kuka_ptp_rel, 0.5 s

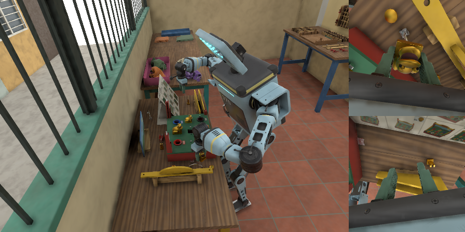R joints 128 114 -103 133 -94 96 16, 247 -495 204, -1 0 -100, 6 -100 0, 38. L joints 92 42 -84 118 -107 90 2, 407 163 116, 0 0 -100, 96 29 0, 42. Torso joints 445. Base. Camera 800 962 1065, -24 -78 -58, -93 36 -8

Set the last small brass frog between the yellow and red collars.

R: PTP_REL {A1 -4.14, A2 10.57, A3 -10.92, A4 -7.30, A5 -9.94, A6 -13.50, A7 -10.16}
L: PTP_REL {A1 -1.18, A2 -11.62, A3 1.23, A4 -3.68, A5 -1.83, A6 3.97, A7 26.85}
L: GRIP(32.3)
SET_torso({t1 -1.4})
